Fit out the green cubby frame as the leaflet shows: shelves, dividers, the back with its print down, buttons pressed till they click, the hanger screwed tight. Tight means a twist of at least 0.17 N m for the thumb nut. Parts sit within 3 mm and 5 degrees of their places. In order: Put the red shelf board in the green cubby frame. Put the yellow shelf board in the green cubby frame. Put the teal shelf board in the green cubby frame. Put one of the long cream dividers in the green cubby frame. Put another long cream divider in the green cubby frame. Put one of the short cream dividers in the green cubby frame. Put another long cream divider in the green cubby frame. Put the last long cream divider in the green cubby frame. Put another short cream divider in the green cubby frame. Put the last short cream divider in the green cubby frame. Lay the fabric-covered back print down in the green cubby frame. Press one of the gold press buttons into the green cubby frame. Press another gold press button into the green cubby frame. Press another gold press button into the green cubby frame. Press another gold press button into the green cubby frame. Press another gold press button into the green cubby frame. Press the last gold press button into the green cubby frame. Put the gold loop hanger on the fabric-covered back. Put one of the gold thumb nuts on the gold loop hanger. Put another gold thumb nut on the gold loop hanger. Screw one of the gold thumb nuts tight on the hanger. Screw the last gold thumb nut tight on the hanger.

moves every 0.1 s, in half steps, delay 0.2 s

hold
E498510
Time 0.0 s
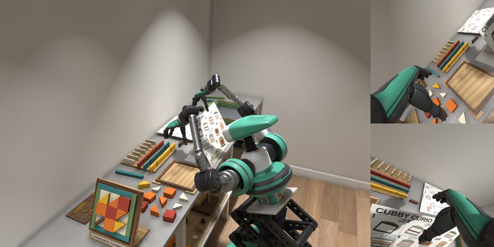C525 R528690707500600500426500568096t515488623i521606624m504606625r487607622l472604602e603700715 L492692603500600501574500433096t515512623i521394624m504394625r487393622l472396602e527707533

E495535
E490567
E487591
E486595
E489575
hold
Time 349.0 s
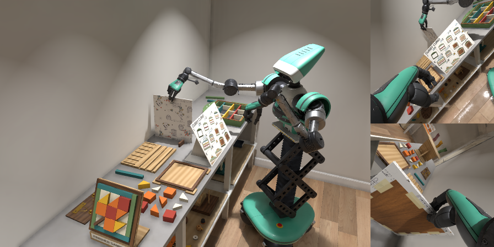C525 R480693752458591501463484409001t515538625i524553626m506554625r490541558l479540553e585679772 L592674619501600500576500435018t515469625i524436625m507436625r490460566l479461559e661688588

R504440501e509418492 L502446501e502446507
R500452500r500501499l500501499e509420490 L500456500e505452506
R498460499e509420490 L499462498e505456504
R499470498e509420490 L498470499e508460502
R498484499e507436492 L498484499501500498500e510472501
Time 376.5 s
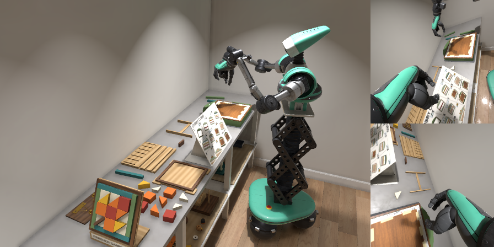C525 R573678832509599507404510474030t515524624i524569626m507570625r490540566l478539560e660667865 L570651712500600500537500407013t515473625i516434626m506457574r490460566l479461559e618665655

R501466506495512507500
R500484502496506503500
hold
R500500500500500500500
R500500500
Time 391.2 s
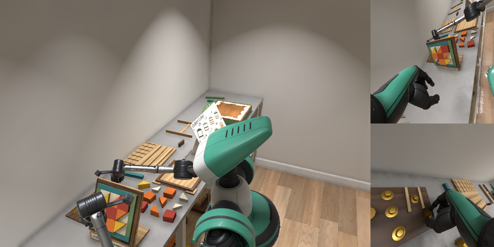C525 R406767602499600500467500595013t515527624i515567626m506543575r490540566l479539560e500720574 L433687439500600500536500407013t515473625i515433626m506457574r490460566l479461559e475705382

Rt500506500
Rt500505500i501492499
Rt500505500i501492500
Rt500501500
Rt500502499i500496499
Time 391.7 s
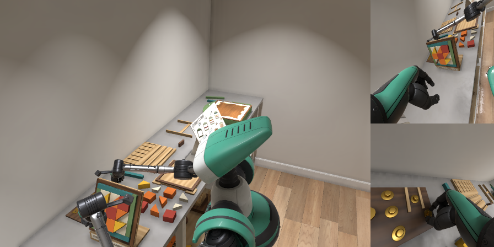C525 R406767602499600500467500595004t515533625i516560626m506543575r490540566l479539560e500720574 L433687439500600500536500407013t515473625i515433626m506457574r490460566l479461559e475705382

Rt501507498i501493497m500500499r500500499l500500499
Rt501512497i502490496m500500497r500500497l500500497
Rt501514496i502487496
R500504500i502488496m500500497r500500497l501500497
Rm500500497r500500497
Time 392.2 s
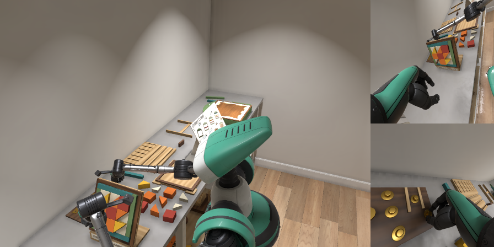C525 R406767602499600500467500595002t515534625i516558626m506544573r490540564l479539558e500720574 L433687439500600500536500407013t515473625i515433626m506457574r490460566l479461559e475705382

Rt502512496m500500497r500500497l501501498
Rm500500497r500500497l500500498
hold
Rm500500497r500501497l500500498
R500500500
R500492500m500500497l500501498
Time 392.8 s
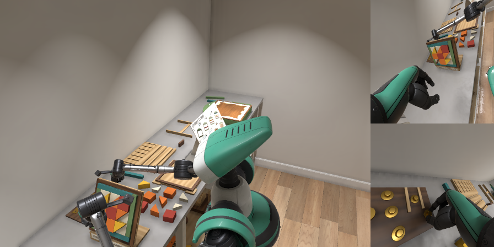C525 R406767602499600500467500595001t515534624i516557626m506544568r490540559l479540554e500720574 L433687439500600500536500407013t515473625i515433626m506457574r490460566l479461559e475705382

R502472500m500500497r499501498
R504446499t501509497i501492497l500501499
R513422501500494500500t501506498i500495498m500501499r500502500
R525408503500486500500m500500501r500501501l500500501
R538402504500476500500i501494498m500500502r500500502
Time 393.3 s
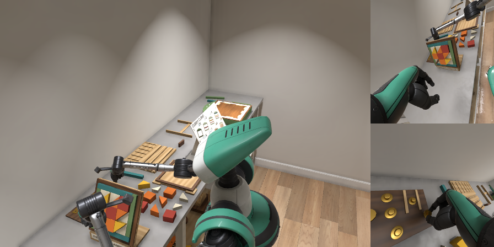C525 R406760602499600500467500594002t515534624i516558626m506544564r490542556l478541551e501719575 L433687439500600500536500407013t515473625i515433626m506457574r490460566l479461559e475705382

R548402506500470498500t501508498i501492497
R557402506500466498500t501509498i501491497e553480558
R559402506500464498500t501510497i501490497m500500499r500501499l501501499
R558400504500464498500t502511497i502489497m500501498r500501498
R558400504498464498500t501512496i502488496l500501499
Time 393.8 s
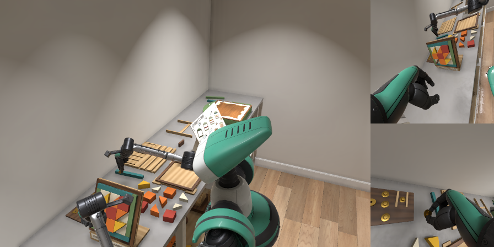C525 R417735604499600501446499584002t515534624i516558626m506544565r490542558l478541552e510716587 L433687439500600500536500407013t515473625i515433626m506457574r490460566l479461559e475705382

R559400506498466500500
R557400506498466500500m500500499
R557400506500466498500i502488496
R557400506500464498500
R556402505500466500500
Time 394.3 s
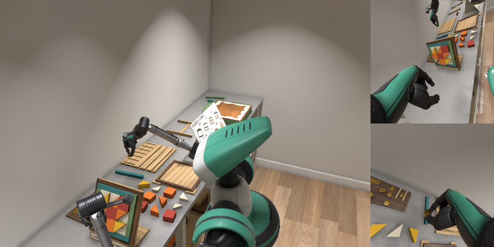C525 R432710605499600500424499565002t515535624i516558626m506545563r490543557l478542551e521709597 L433687439500600500536500407013t515473625i515433626m506457574r490460566l479461559e475705382

R554406505498468500500
R546422505498472498500e511464512
R531444504500480498500
R517468503500488500500t501508498i501491497
R508486500t501505499i501494498m500500501
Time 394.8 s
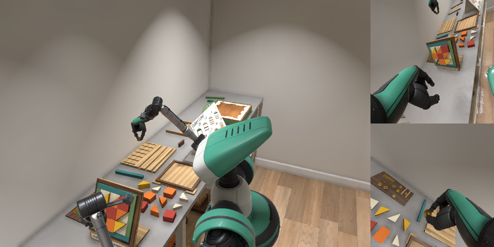C525 R445688606500600500409500542001t515535624i516558626m506545563r490543556l478542551e526700601 L433687439500600500536500407013t515473625i515433626m506457574r490460566l479461559e475705382

Rm500499502r500499501l501499501
Rm500499503r500499502l501499502
hold
hold
B500496499
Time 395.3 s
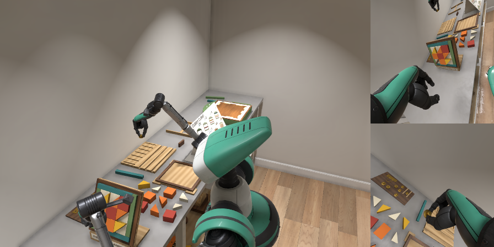C525 R446685606499600500408500538002t515534625i516558626m506544565r490542558l479541553e526698602 L433687439500600500536500407013t515473625i515433626m506457574r490460566l479461559e475705382

B499490497
R501500504 B499482494
B498475492
B498467490
B497461488
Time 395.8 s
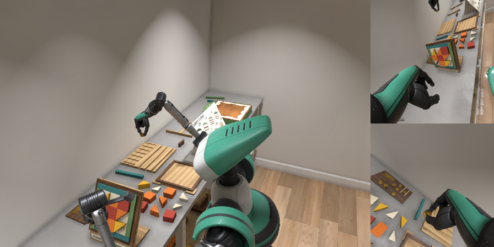C525 R449685612500600500408499540002t515534625i516558626m506544566r490542559l479541553e528698605 L434687445500600500535500406013t515473625i515433626m506457574r490460566l479461559e476705386

B497455485
B496449484
B495444482
B495441481
B495438480
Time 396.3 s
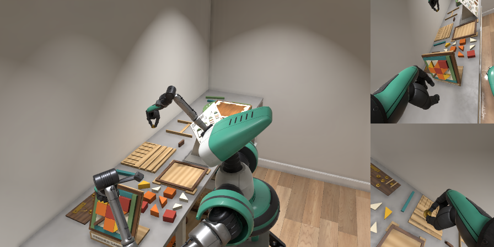C525 R461685638500600500410500544002t515534625i516558626m506544566r490542559l479541553e540698626 L439687472500600500531500405013t515473625i515433626m506457574r490460566l479461559e477705409

B495436480
B495435480
B495435480
B495436480
B494438480
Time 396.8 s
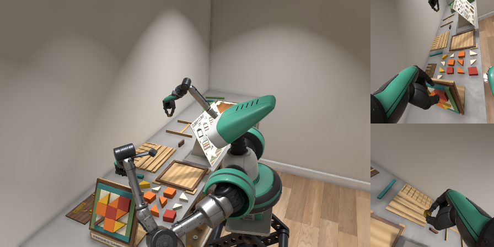C525 R482685675499600500413500550002t515534625i516558626m506544566r490542559l479541553e559698657 L448687512500600500524500403013t515473625i515433626m506457574r490460566l479461559e482705445

B495441481
B496445482
B496450484
B496455486
B497461488
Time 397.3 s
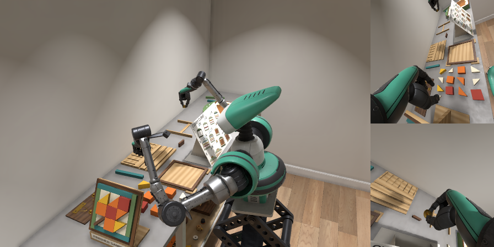C525 R505685709499600500417499556002t515534625i516558626m506544566r490542559l479541553e580698686 L460687548500600500517500402013t515473625i515433626m506457574r490460566l479461559e489705480

B498468489
B498475492
B499482495
B500490497
hold
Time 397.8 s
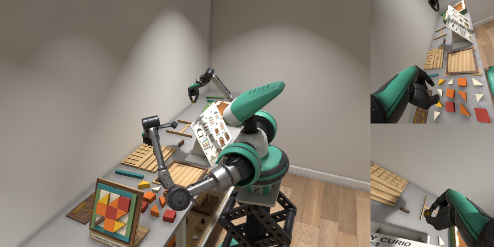C525 R518685727499600500419500559002t515534625i516558626m506544566r490542559l479541553e594698703 L467687568500600499514499401013t515473625i515433626m506457574r490460566l479461559e494705500

Rt502507498i501495498m500500501r500500501l500500501
hold
hold
hold
L495508507500494500500e504496489
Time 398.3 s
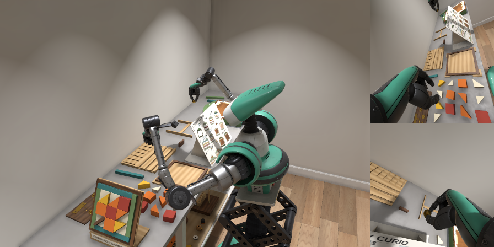C525 R519685728500600500419500559002t516534624i516558626m506544567r490542559l478541554e596698705 L467687569500600500513500401013t515473625i515433626m506457574r490460566l479461559e495705503

L485518514500488500500e508490479
L470534525500478500500e510486471
L459546535500468500500e508494480
L452558543500462500500e505508496
L449560546501460502500
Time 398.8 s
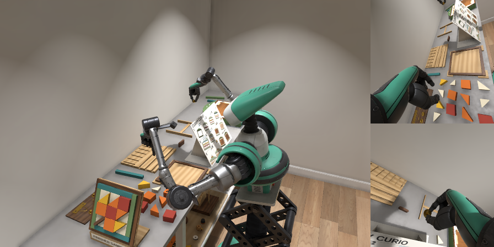C525 R519685728499600500419499559002t516534624i516558626m506544567r490542560l478541554e596698705 L463692573501600499524499403013t515473625i515433626m506457574r490460566l479461559e496703500

L449562547501460502500
L449562546501458502500
L447562547501458502500
L446562546501458502500e492528539
L442562537501460502500e494530538
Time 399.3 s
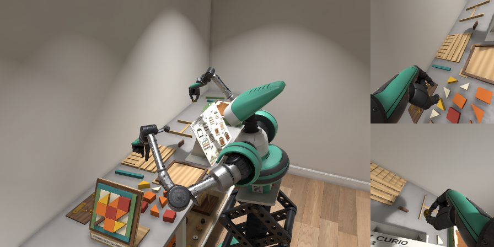C525 R519685728499600500419500559002t516534624i516558626m506544567r490542560l478541554e596698705 L450708584501600499556499417013t515473625i515433626m506457574r490460566l479461559e496706503

L437562526501458502500
L428562508501458502500
L422560495501458502500
L419562483501458502500
L417562484501458502500
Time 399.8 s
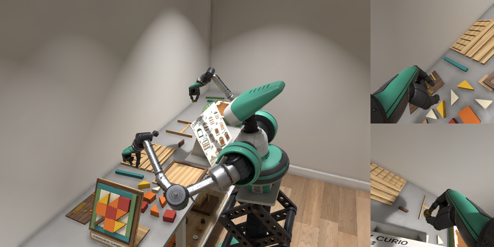C525 R519685729500600500419500559002t516534624i516558626m506544567r490542560l478541554e596698705 L434723590501600500582499442013t515473625i515433626m506457574r490460566l479461559e494712511

L416564482501458502500
Rt500506499 L419560483499460503500
L434550487499466503500
L449538491499472503500
L458530491501474502500
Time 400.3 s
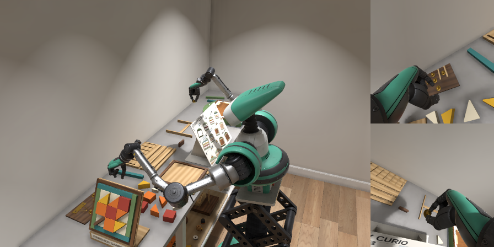C525 R519685729499600500419500559002t516534625i516558625m506544567r490542560l478541554e596698705 L413739586501600500596499474013t515473625i515433626m506457574r490460566l479461559e493715519

L461532492500476500500
L461546492500480500500
L461560492501484502500
L475556494
L490540498
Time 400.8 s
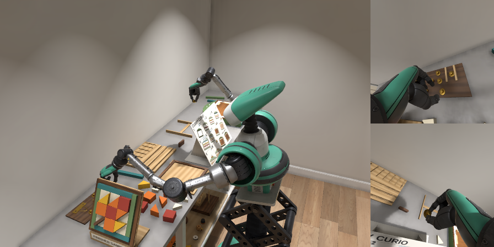C525 R519685729499600500419499559002t516534625i516558626m506544567r490542560l478541554e596698705 L403749584501600500600499494013t515473625i515433626m506457574r490460566l479461559e492715527

L497518499
hold
hold
hold
hold
L499508498
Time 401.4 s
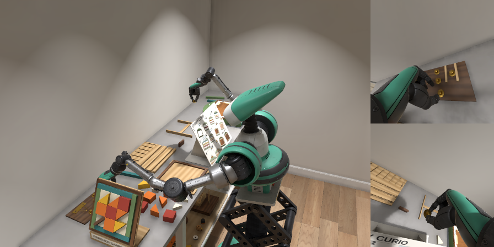C525 R519685729499600500419500559002t516534625i516558626m506544567r490542560l478541554e596698705 L400756583500600500600500496013t515473625i515433626m506457574r490460566l479461559e492717530

L498518496
L497530493498498501500
L497536493
L497538495
L499534498
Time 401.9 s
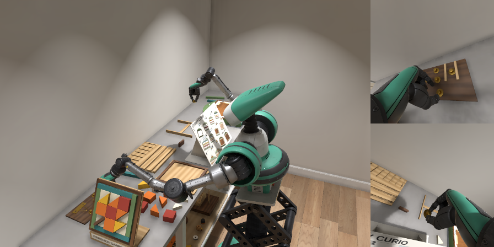C525 R519685728499600500419500559002t516534625i516558626m506544567r490542560l478541554e596698705 L400760582500600500600500497013t515473625i515433626m506457574r490460566l479461559e493718530

L500526500
L500516500
hold
hold
L502500499t500496500i500504500
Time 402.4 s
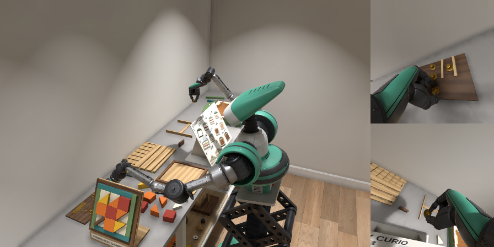C525 R519685729499600500419500559002t516534625i516558626m506544567r490542560l478541554e596698705 L399767582500600499600500497013t515473625i515433626m506457574r490460566l479461559e494720531

Lt500494500i501506500
Lt500494500i501507500
Lt500495500i501507500
Lt500495500i501507500
Lt500495499i501508499
Lt500498499
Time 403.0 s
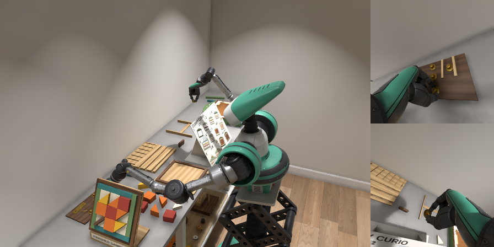C525 R519685728499600500419500559002t516534625i516558626m506544567r490542560l478541554e596698705 L399767582500600499600500497004t515467625i516439626m506456574r490460566l479461559e494720531

Lt500494498i501508497m500500499r500500499
Lt501489497i502512496m500500497r500500497l500500498
Lt502485495i502513495l501500497
Lm500500497r500500497
Lt502486496m500500497r500500497l501499497
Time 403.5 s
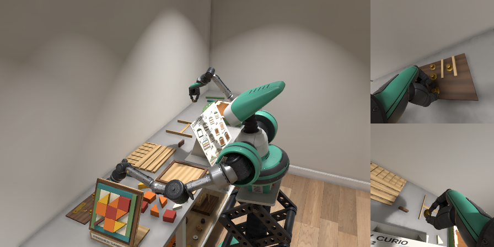C525 R519685729499600500419500559002t516534625i516558626m506544567r490542560l478541554e596698705 L400767582500600499600500497002t515467625i516443626m506456573r490460565l479461559e494720531

Lm500500497r500500497
hold
Lm500500497r500500497l500500498
hold
L499496498
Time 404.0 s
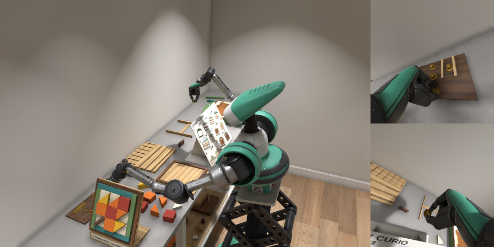C525 R519685729499600500419500559002t516534625i516558626m506544567r490542560l478541554e596698705 L400767582500600499600500497002t515466625i516443626m506456568r490460560l479460555e494720531

L499490498m500500497r500499498l500499498
L500472500
L503450501e491480491
L511430499500504500500m500499498r499499499l500499499
L525416497499512498500
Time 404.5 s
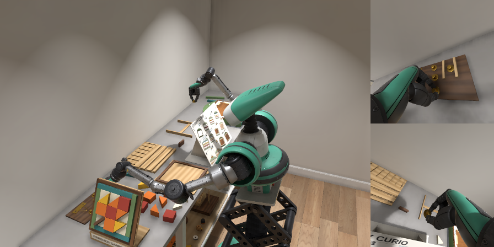C525 R519685728500600500419500559002t516534625i516558626m506544567r490542560l478541554e596698705 L399764582500600499600500497002t515466625i516443626m506456564r491459557l479459552e493719530

L540410496499522498500
L553408495500532500500r500498499
L562412495500538500500
L564412494499538498500
L564412496501538497500
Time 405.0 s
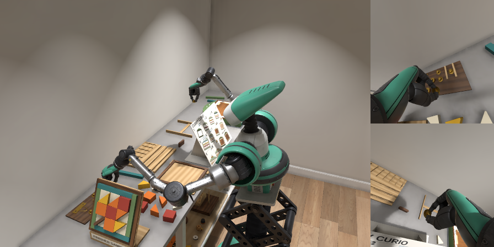C525 R519685729500600500419500559002t516534625i516558626m506544567r490542560l478541554e596698705 L408743581499600499598501480002t515466625i516443626m506455563r490458556l478458551e493715521

L566410495501536497500
L566410495499536498500e501472464
L566410495499538498500
L564412496499538498500
L564412496501538497500
